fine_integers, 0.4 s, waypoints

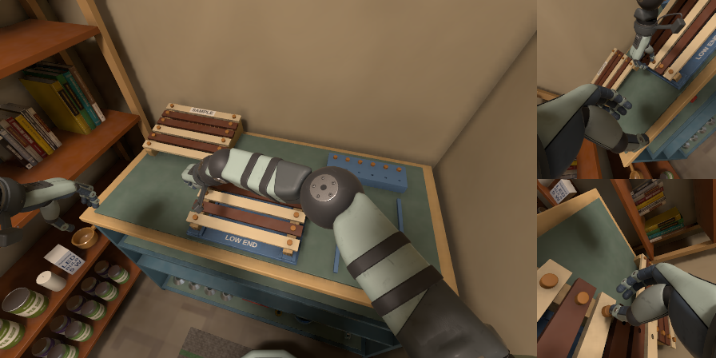R 583 206 115, 26 -3 -97, 50 86 11, 19, tips 12 24 104, 20 55 105, 5 55 105, -8 34 54. L 395 379 258, 1 -1 -100, -94 34 -1, 45, tips 13 -11 104, 18 -68 105, 3 -68 106, -11 -68 102. Base. Head 0 49. Camera 129 1 671, 66 0 -75, 0 -100 0
58312,20616,11534,7652,27755,569,1853,1231,2388,10443,2005,5485,10541,473,5517,10532,-816,3372,5433,39460,37920,25803,17999,-25747,220,4457,1258,-1060,10430,1756,-6773,10509,311,-6781,10553,-1065,-6811,10213,0,0,0,-3,8510

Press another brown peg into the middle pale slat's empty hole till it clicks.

58338,20470,11548,7647,27754,552,1939,1231,2263,10442,1999,5505,10492,469,5492,10493,-818,3355,5408,39625,37995,25711,17989,-25730,212,4479,1271,-1017,10410,1769,-6752,10484,314,-6799,10556,-1062,-6829,10214,4,-4,-3,-18,8490
